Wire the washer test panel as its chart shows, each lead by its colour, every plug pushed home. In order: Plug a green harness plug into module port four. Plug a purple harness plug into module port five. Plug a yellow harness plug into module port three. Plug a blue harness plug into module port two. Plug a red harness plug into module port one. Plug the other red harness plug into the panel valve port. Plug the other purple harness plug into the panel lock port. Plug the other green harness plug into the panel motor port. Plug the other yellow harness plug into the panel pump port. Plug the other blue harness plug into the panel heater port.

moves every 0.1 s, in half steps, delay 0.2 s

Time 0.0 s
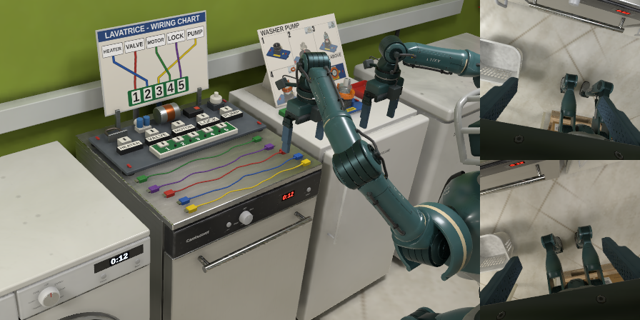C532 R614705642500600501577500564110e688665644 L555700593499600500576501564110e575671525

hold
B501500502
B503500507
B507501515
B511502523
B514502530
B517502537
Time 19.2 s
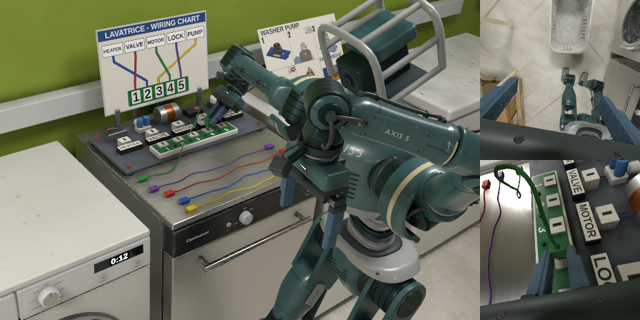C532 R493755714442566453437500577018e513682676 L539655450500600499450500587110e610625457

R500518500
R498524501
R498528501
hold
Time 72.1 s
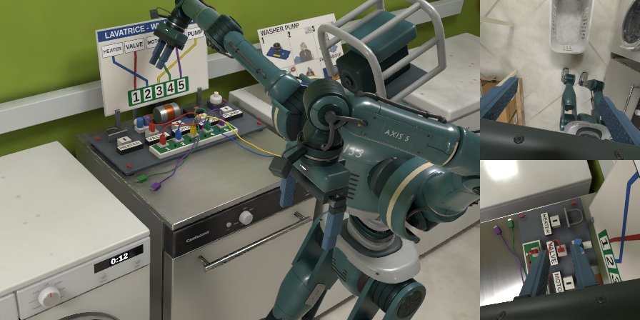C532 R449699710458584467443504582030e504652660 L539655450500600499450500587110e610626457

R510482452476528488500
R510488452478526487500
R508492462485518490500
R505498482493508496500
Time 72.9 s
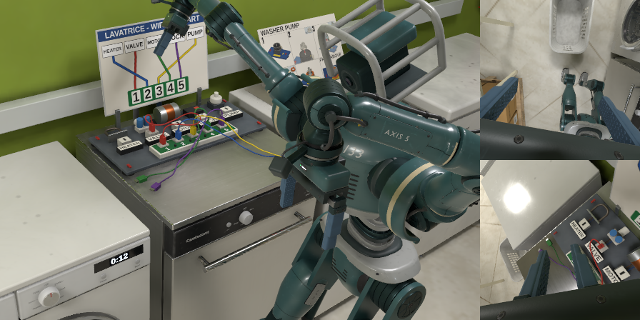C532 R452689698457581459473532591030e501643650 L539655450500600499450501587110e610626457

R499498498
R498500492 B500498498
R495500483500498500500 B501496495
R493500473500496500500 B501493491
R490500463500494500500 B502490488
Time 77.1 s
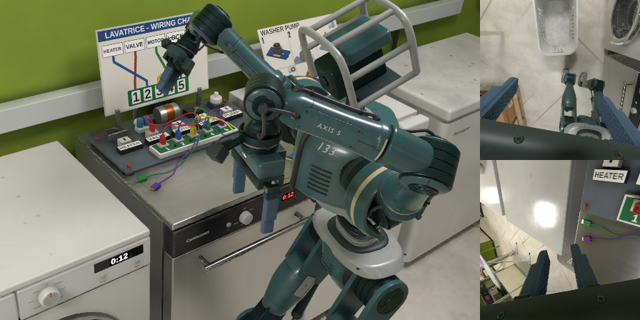C532 R458710670456572446538569561030e493639632 L518663468500600499460501592110e589633467

R512588451459542463500e478534516
R511592456458540462500
R510594460458538462500
R508596462460538459500
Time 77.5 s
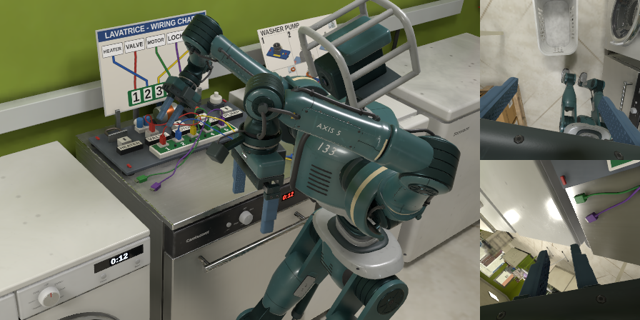C532 R461729658457565438571567521030e488646632 L518663468500600499460500592110e589633467

R507594465459536457500
R503584472459534457500e477568531
R500572477461534455500
R497556480460534453500
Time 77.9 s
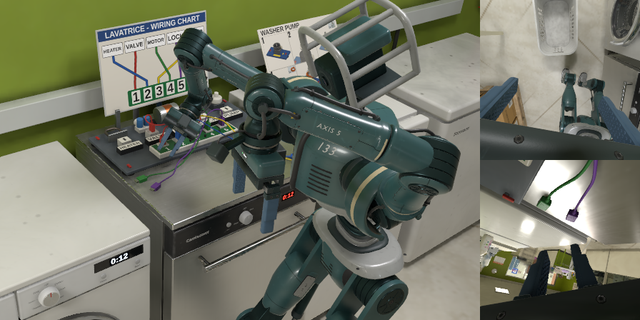C532 R463750649458557430589541480030e482658640 L518663468500600499460500592110e589633467

R496538485463530456500
R497520490479518475500
R499506496494506491500
hold
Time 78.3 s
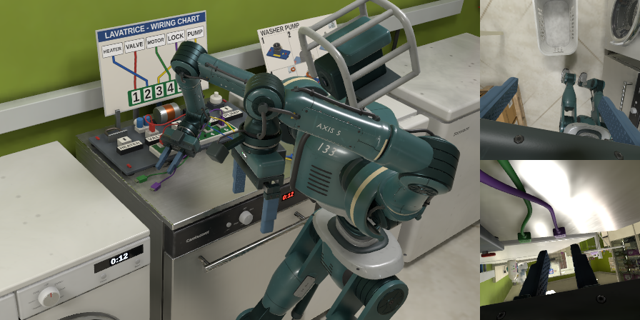C532 R462761645458550424588502453030e480670646 L518663468500600499460500592110e589633467

hold
R494510485
R486522473
R486526471
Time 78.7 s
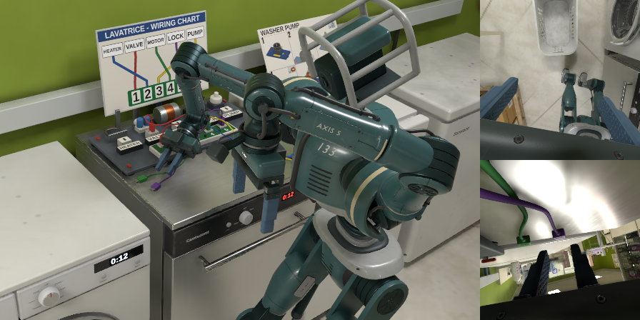C532 R462762645458550424588500452030e480671646 L518663468500600499460500592110e589633467

R487524476
R489518482
R492514486
R495510491
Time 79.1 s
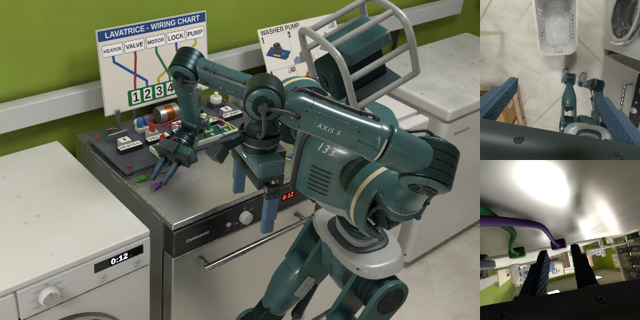C532 R459767639458550424588500452030e478674644 L518663468500600499460500592110e589633467

hold
R499502498
R500500500500500500470
R500500500
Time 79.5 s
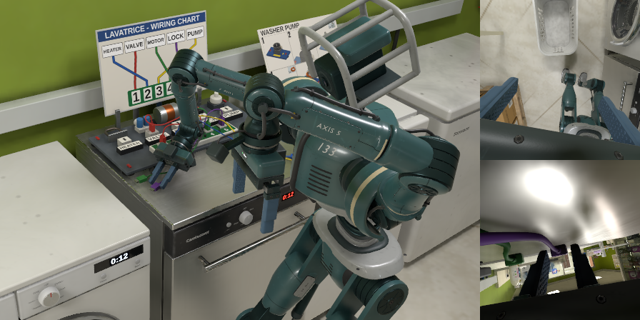C532 R458769637458550424588500452030e478675644 L518663468500600499460500592110e589633467

hold
hold
hold
hold
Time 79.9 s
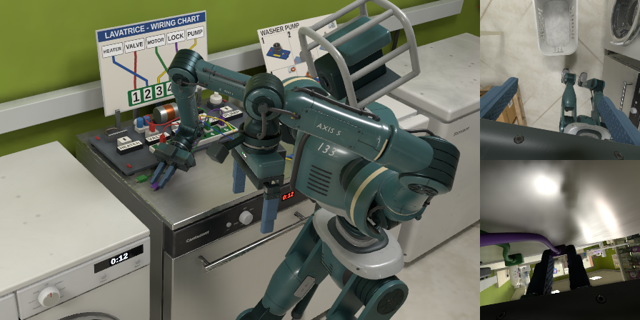C532 R458769637458550424588500452019e478675643 L518663468500600499460500592110e589633467

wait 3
R500502500
hold
hold
R500480500
R498456501
R497434503
R498420509
R498410517
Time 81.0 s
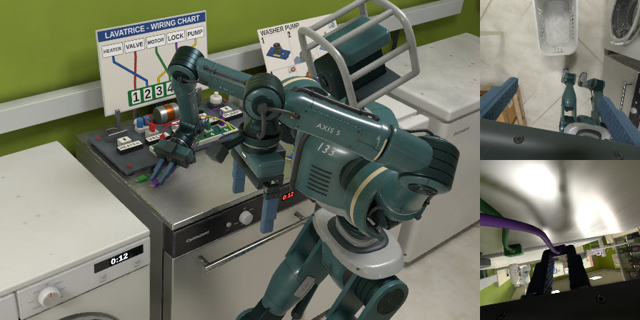C532 R458764637458550424588500452019e478671642 L518663468500600499460501592110e589633467

R496406524e525436491
R496406532
R499408542500500500500
R501412549510502491500
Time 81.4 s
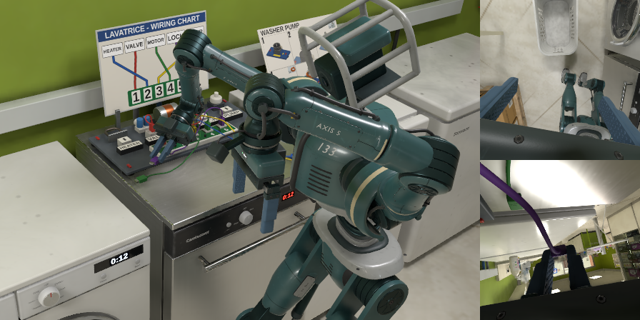C532 R457742642458550424588500452019e484654638 L518663468500600499460501592110e589633467

R502414553520504482500
R504418559525506479500
R506424567527506478500
R510432574527506478500
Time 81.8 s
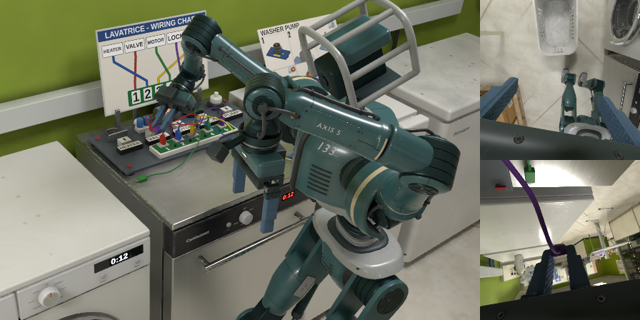C532 R458725652461559430587498450019e488646632 L518663468500600499460501592110e589633467

R513438577525508479500e510488497
R515444579525508479500e506494509
R518448580525506479500e500502515
R519454584527506478500e496506522
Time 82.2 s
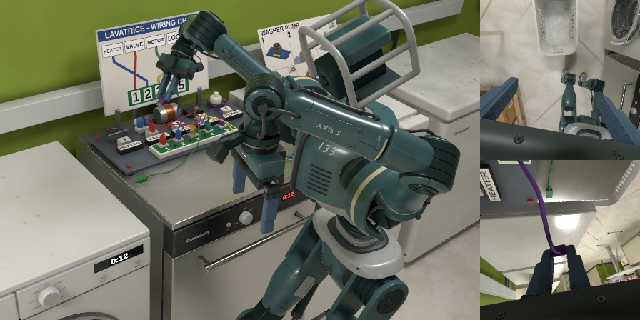C532 R460707670470580448582494444019e491641629 L518663468500600499460500592110e589633467

R521462585527506478500e495508528
R523466585527506478500
R525468586527506478500
R528474588527506478500
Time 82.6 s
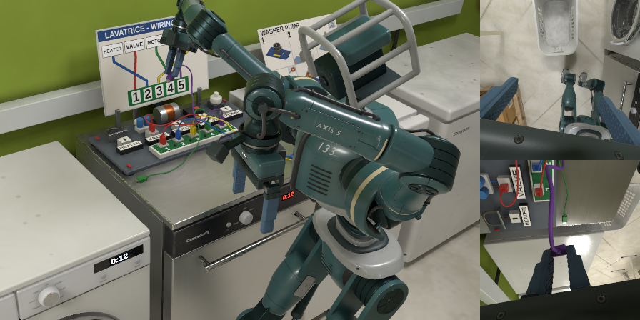C532 R464698686481591464579492439019e490642633 L518663468500600499460500592110e589633467

R528478588527508478500
R530482587527508478500e499518544
R532488589527506478500e502518545
R534494586526506481500
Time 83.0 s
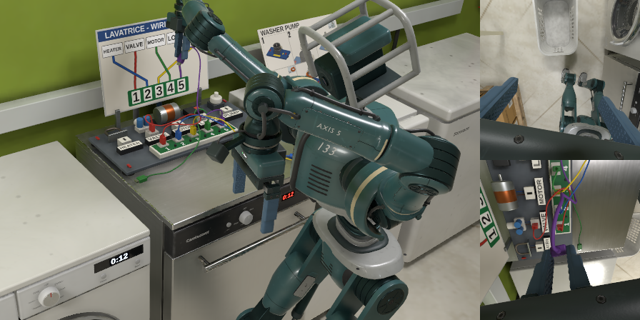C532 R470692706497599484574492433019e489647642 L518663468500600499460500592110e589633467

R534498586527506478500
R536508586527506478500
R535520582527506478500
R531544568527506478500e483546515
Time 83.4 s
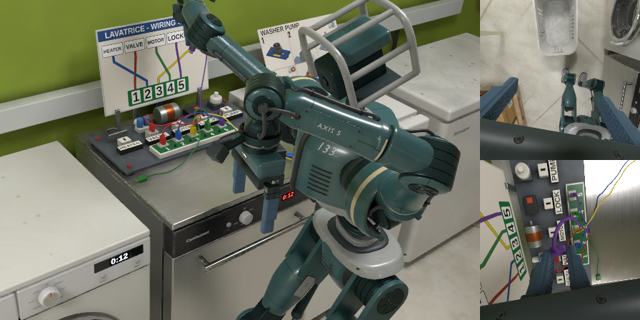C532 R478690725513599504569494428019e489652652 L518663468500600499460500592110e589633467

R523566548527506478500e471556493
R512584522526506481500e461568469
R502594499522506482500e459574455
R502598491513504488500e469566461
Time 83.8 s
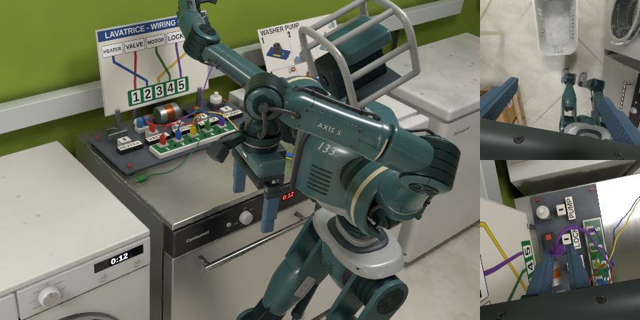C532 R485702741532592524564498424019e483667654 L518663468500600499460500592110e589633467

R506600490e481554476
R508600492e488548487
R506598492e492540488
R504586493
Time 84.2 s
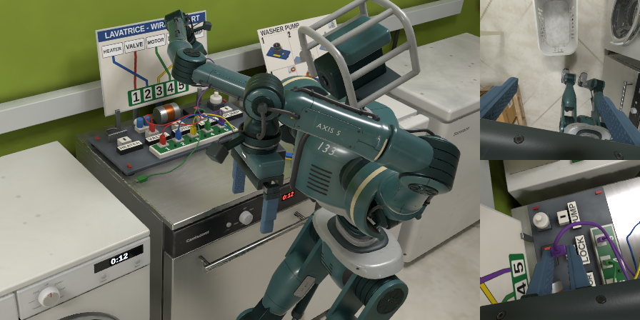C532 R486721739539587531563500422019e479677649 L518663468500600499460501592110e589633467

R504574493
R505558495
R503544495
R501534496
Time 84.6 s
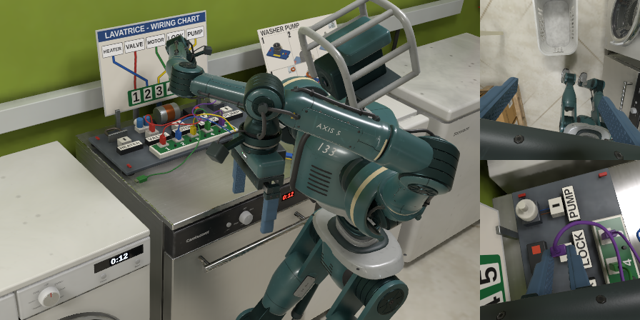C532 R487743738539587531563500422019e477688647 L518663468500600499460500592110e589633467

R501526498
hold
R500502500
R500500500
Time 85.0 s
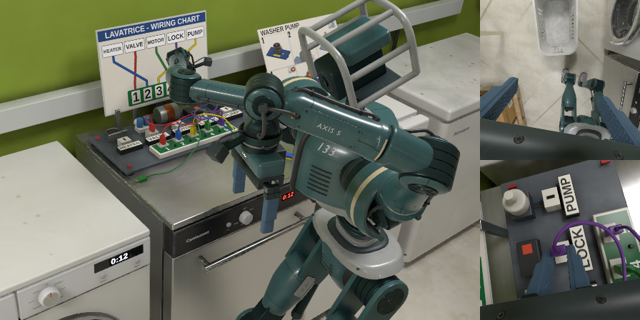C532 R487749737539587531563500422019e477691646 L518663468500600499460500592110e589633467

hold
R500502500
R498510501502498499500e499500498
R499520502504498499500e499506498
R498520501
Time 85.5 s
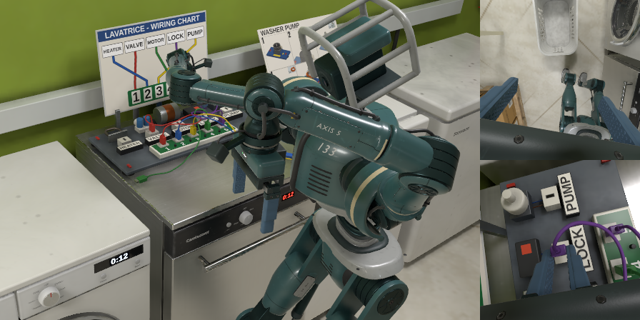C532 R487750737539587531563500422019e477691647 L518663468500600499460500592110e589633467

R498514501
R500512500
R500512500
R500514500
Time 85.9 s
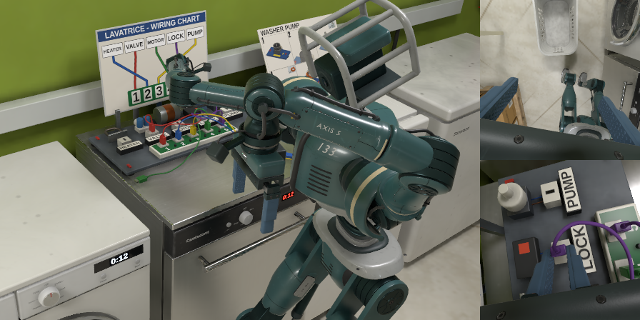C532 R487753737539586533563501423019e477692646 L518663468500600499460500592110e589633467

R500518500
R500522500
R501528502
hold
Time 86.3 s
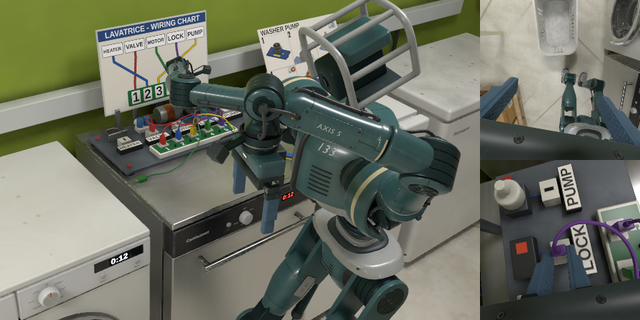C532 R487756737539586533563501423019e477694646 L518663468500600499460500592110e589633467

hold
R500506500
R500498500
R500496500
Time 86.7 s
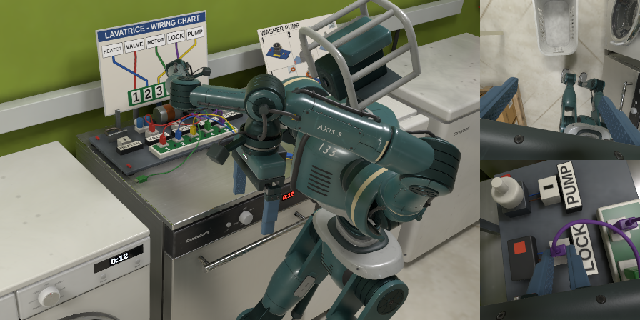C532 R487757737539586533564501423019e477695647 L518663467499600499460500592110e589633467

hold
hold
R500496500500500500511
hold
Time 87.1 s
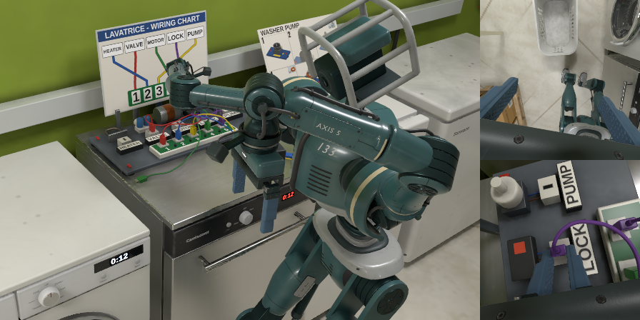C532 R487757737539586532563501423019e477695646 L518663468500600499460501592110e589633467

hold
hold
hold
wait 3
R495488497
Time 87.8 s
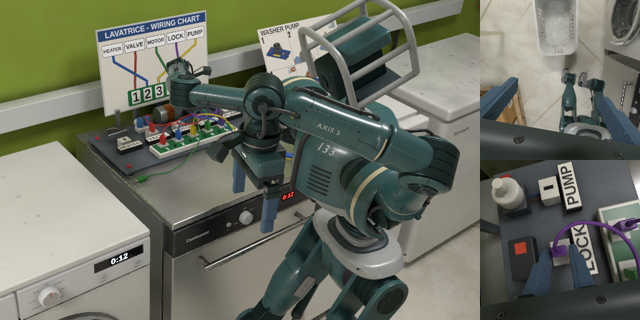C532 R487756737539586532563501423030e477694647 L518663468500600499460500592110e589633467

R487466489
R480440479495500505500e495454483 Le499500498
R477424469488500516500e498424486
R476416459481500522500e503414489
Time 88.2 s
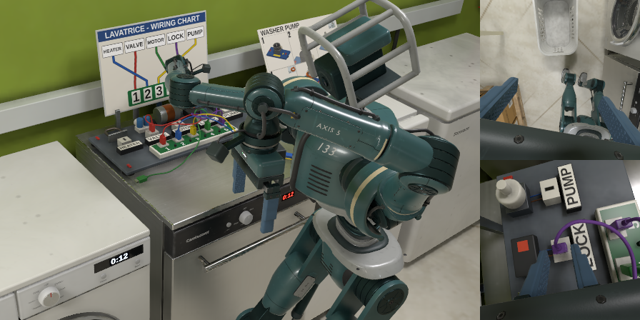C532 R486753736539586532563501423030e477693645 L518663468500600499460501592110e589633467

R473418447479500522500e507418479
R470428434481500522500e508426467
R469440423481500522500e509432458
R466456414479500522500e510442454
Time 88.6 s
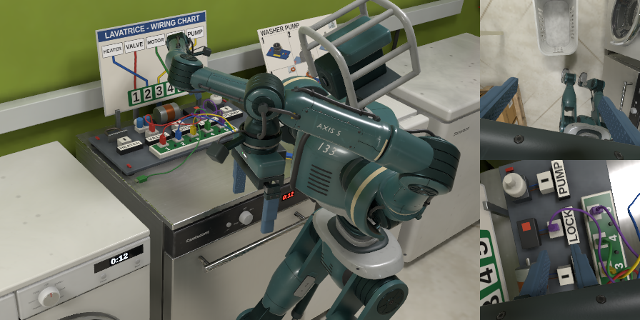C532 R480733725523595520563501423030e478671639 L518663468500600499460501592110e589633467

R467474407479500522500e512450445
R466490404481498522500e512458445
R465502402481498522500e514464446
R467514401479500522500e516470450
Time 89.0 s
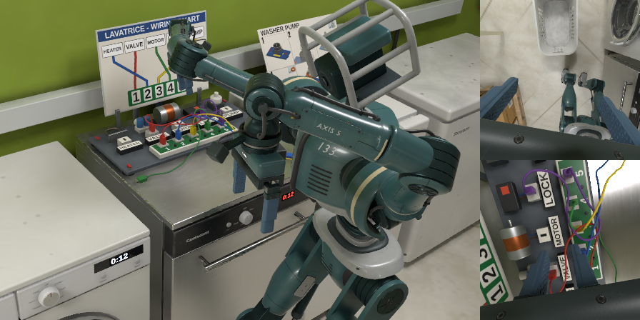C532 R473725709508599508564500423030e479662631 L518663468500600499460501592110e589633467

R470524405479500522500e513476457
R469532407479500522500e512480461
R470542411481500522500e512486468
R472550412481500522500
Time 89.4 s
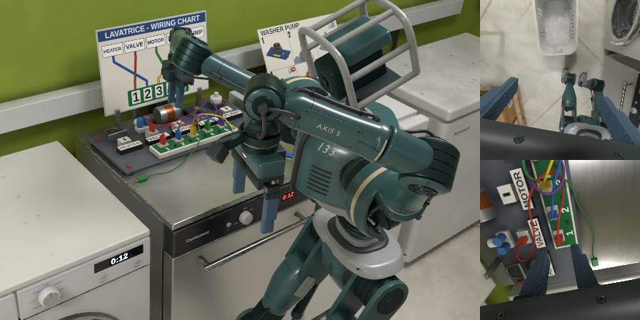C532 R466727687491599493564500423030e483655619 L518663468500600499461501592110e589633467

R474556420479498522500
R473564424479498522500
R475572430481500522500
R478572442482500524500
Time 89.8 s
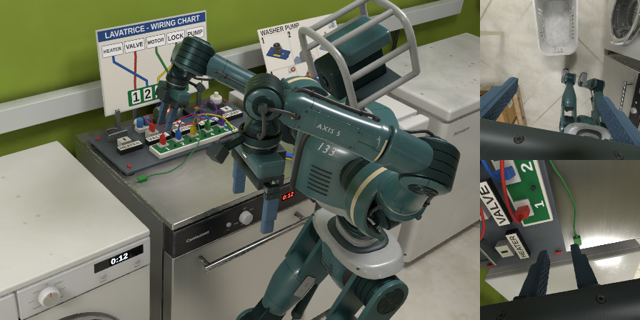C532 R458740665472593476565500424030e484654613 L518663468500600499460500592110e589633467

R482566455482500524500
R483556469479500522500
R486546479479500522500
R491530488486500518500e491518552
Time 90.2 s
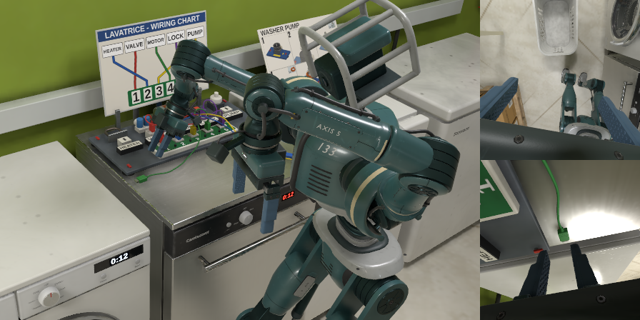C532 R454755653457583463565500424030e480659620 L518663468500600499460500592110e589633467

R497510497494500508500e497506528
hold
hold
hold
